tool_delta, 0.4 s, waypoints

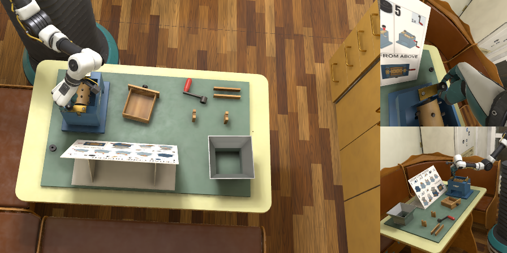R -344 1621 663, -1 100 -1, -71 -1 -70, 9, tips 14 31 124, 15 65 126, 7 45 63, -10 43 56, -22 42 51. Base. Camera 1817, 7 94 34, 100 -8 0

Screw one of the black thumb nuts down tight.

R499499501500500520491t509538481i509458477m500500500r500499500l501500501 B500500500
